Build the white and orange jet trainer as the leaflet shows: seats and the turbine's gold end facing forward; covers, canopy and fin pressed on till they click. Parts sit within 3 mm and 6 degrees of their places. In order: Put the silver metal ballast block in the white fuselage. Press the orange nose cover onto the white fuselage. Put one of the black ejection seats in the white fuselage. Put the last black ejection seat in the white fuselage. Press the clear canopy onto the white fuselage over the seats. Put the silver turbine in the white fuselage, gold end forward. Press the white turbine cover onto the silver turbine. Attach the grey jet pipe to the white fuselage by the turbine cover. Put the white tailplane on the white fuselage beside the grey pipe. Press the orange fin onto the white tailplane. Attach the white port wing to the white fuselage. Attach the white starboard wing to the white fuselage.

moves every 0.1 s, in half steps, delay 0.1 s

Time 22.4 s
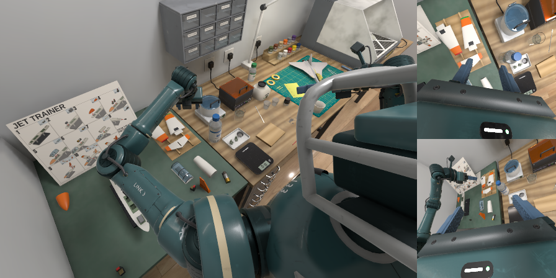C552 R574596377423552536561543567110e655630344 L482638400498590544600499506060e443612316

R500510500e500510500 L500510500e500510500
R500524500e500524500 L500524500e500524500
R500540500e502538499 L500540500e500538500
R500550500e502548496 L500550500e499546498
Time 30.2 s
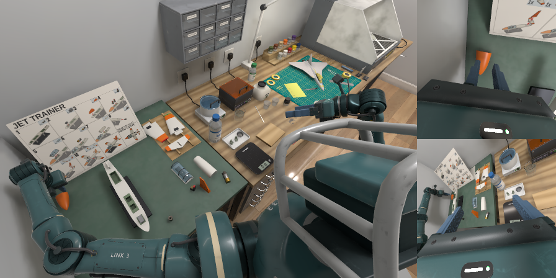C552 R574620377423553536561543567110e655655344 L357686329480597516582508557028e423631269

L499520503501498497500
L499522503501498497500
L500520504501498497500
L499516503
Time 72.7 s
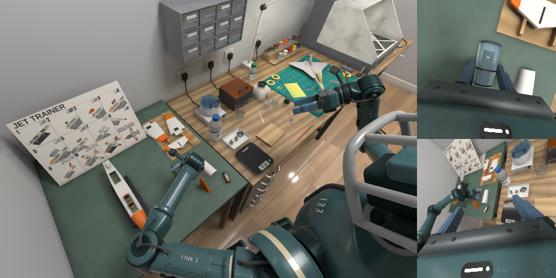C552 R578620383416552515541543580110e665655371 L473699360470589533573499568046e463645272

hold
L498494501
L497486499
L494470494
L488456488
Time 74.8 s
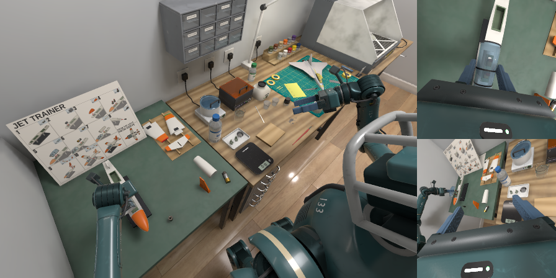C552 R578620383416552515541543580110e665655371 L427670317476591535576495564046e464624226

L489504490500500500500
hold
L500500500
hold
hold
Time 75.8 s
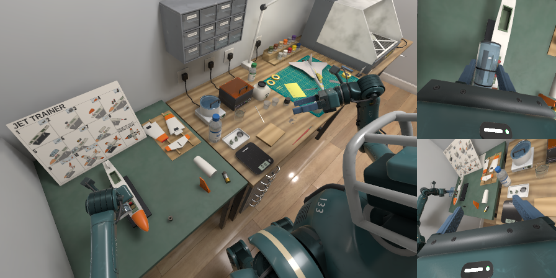C552 R578620383416552515541543580110e665655371 L424671315477591536577495564046e465623225

L522508517
L513516511
L505522504
L501524502
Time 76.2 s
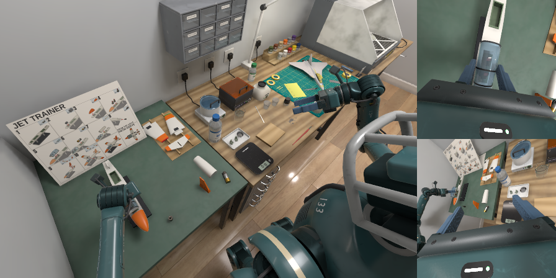C552 R578620383416552515541543580110e665655371 L429673318477590537577495563046e464624226

L500524500
L500520500
L500514500
L500510500
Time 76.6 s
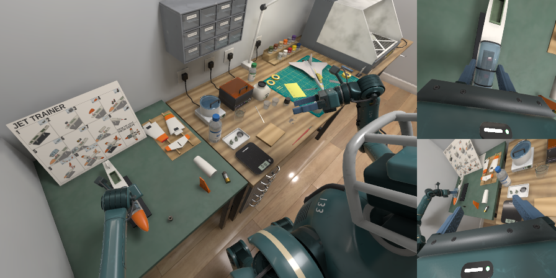C552 R578620383416552515541543580110e665655371 L429678319477590537577494563046e464624227

L500508500
L500506500
L502504499
L503504498
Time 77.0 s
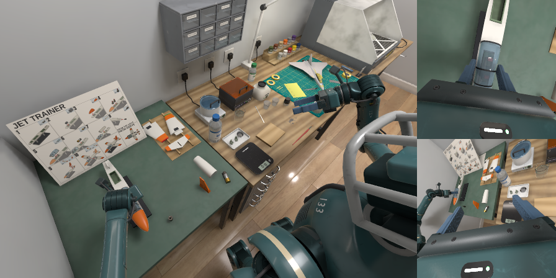C552 R578620383416552515541543580110e665655371 L429679319477590537577494563046e464624227

L506504499
hold
L504504500
L504504500
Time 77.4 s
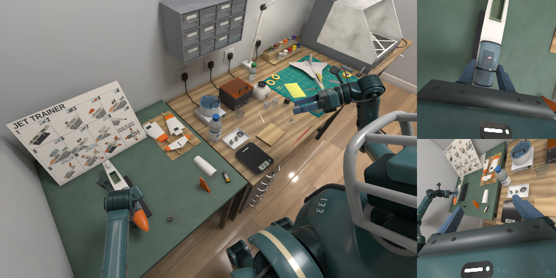C552 R578620383416552515541543580110e665655371 L430679319476590537577495563046e464624226

L504506500500500500500
L503506501499500503500
L503506501498500504500
L501506502498500504500
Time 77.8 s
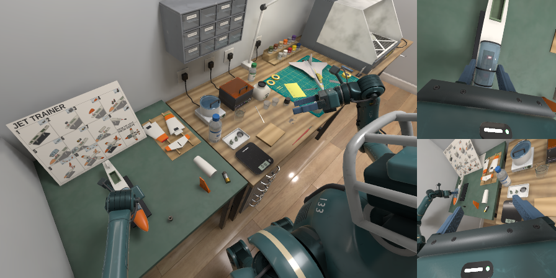C552 R578620383416552515541543580110e665655371 L430679319474589536577497563046e464624226

hold
L500506500500500500500
L499514503
L498524504
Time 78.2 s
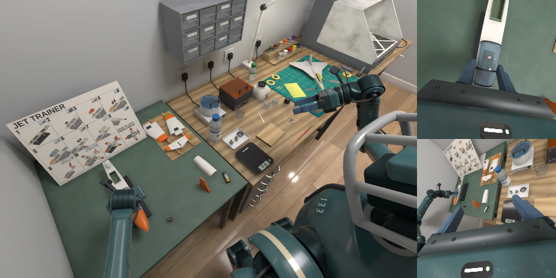C552 R578620383416552515541543580110e665655371 L430679319472589535577499563046e464624227

L496532505
L496538505
hold
hold
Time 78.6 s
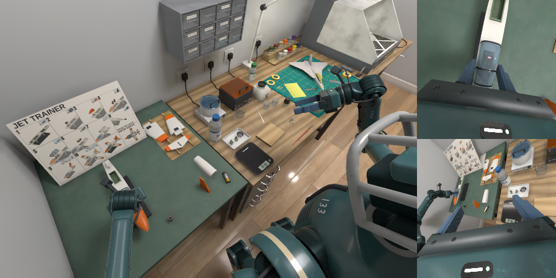C552 R579620382416552515541543581110e665655371 L430680319471589536577499563046e464624227

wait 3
L498516504
L500498500
L501494502
L501494502
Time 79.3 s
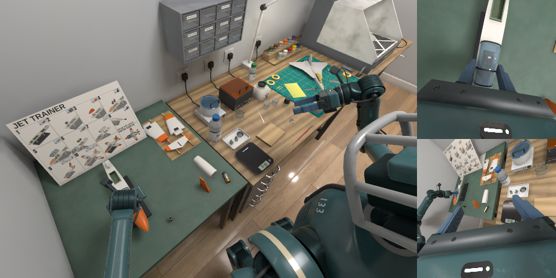C552 R578620383416552515541543580110e665655371 L430680319472589535577499563046e464624227

hold
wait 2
L500498500
L500500500500500500516
hold
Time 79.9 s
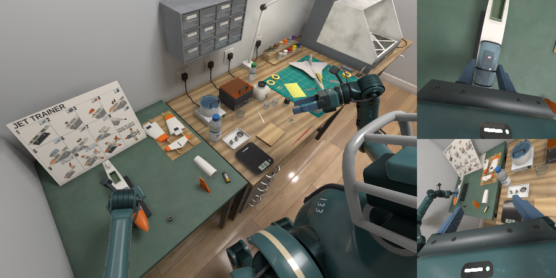C552 R578620383416553515541543580110e665655371 L430680319472589535577499563046e464624227

hold
hold
hold
L502494499
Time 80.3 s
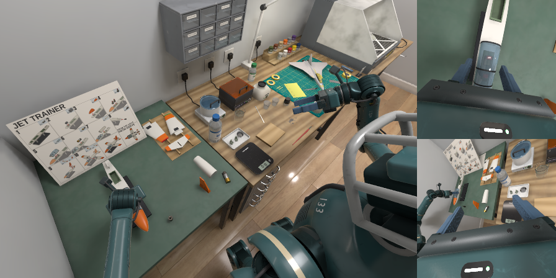C552 R578620383416552515541543580110e665655371 L429680319472589535577499563062e464624227

L503480498
L507458496501502502500
L512440497
L517420501500504500500
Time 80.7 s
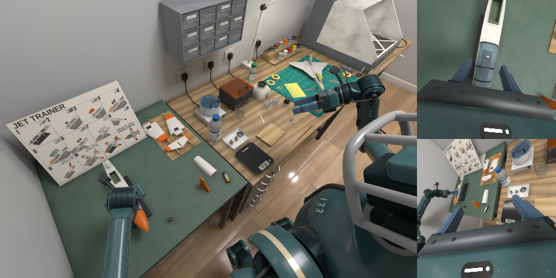C552 R578620383416553515541543580110e665655371 L431673318472589536578500563062e464623226

L522408505500506500469
L529402508501506502500
L538400512503506501500
L546404519502508499500
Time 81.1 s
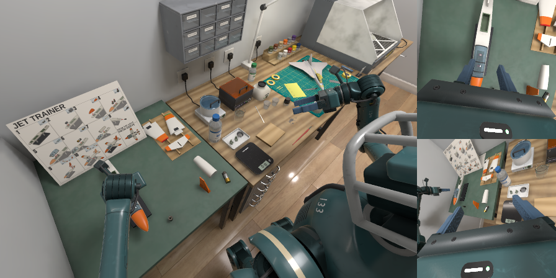C552 R578620383416552515541543580110e665655371 L436654319472589537580500560045e464623226

L552410520500508500500
Re498500501 L561416524501506502500e484498552
L569422526501506502500
L580432528501506502500
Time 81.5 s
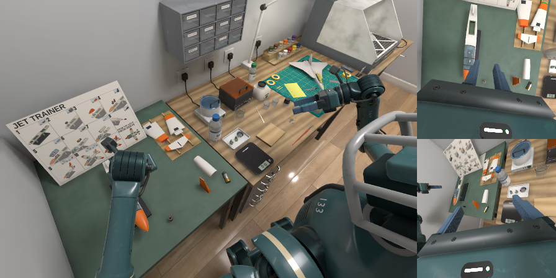C552 R578620383416553515541543580110e665655371 L448634324474588540583500556031e461624235

L586446530502508499500
L592460533503508501500
L596474535503506501500
L599492536501506502500e498482567
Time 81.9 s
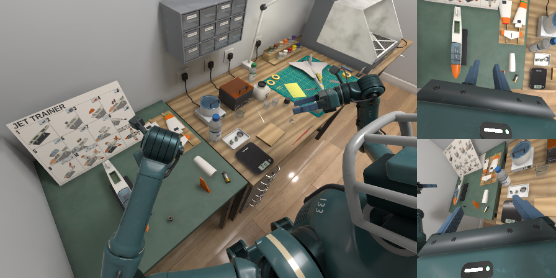C552 R578620383416553515541543580110e665655371 L467624330475587542586500551031e459621249

L599506536501508502500e502476557
L598522534503508501500e506472548
L595538534502508499500e507482550
L589552530502508499500
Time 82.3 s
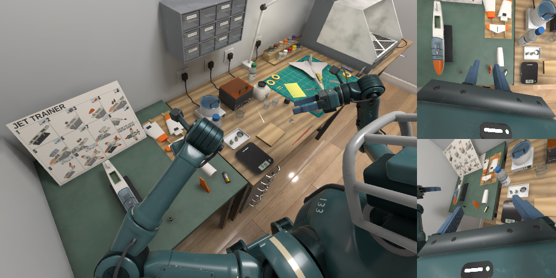C552 R578620383416553515541543580110e665655371 L488626337476586545588500547031e459617262

L582564527502508499500
L576572524503506501500
L570580523503506501500
L562586521503508501500
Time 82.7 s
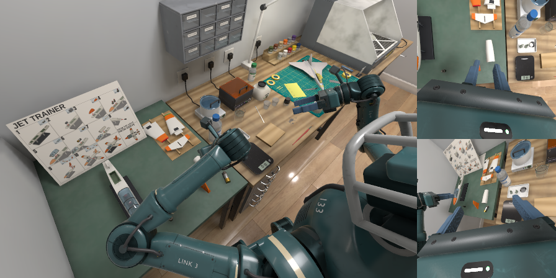C552 R578620383416553515541543580110e665655371 L505640343478586547591500542031e460618273

L554592519502508499500
L547596516500508500500
L542600515501508502500
L538600512503508501500e510548520
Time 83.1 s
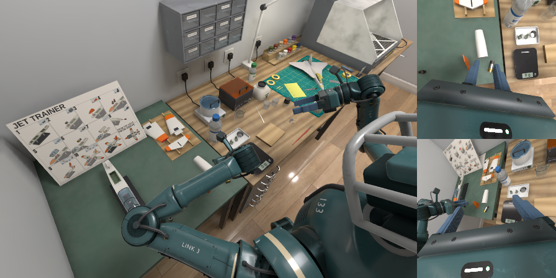C552 R578620383416553515541543580110e665655371 L516660347480585549593500537031e463627283

L531600509503508501500e510548513
L523594507503506501500e509548506
L518582506503506501500
L512558504
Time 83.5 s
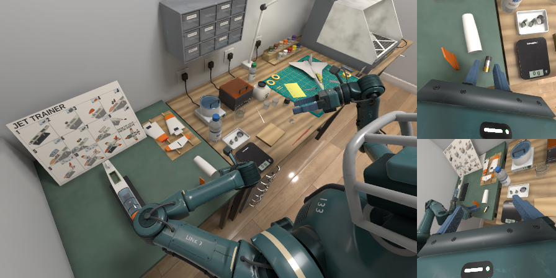C552 R578620383416552515541543580110e665655371 L522681349482584551594500533031e465637286

L508536502500502500500
L503518501
L500506500
hold
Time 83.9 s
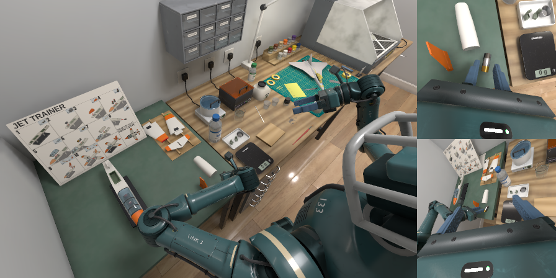C552 R578620383416553515541543580110e665655371 L524688350483584552595500531031e466642287

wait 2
L499506503
L498516508502500499500
L498526515
L497530518501498497500
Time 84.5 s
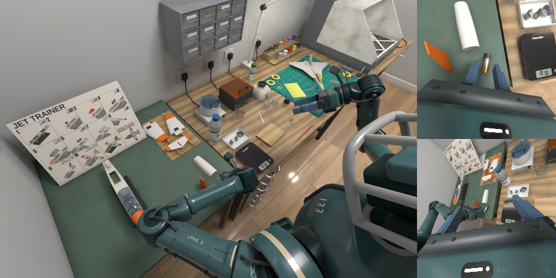C552 R578620383416552515541543580110e665655371 L524689351483584552595500531031e467643286

L499528517
L498524513
L498516508
L499510505
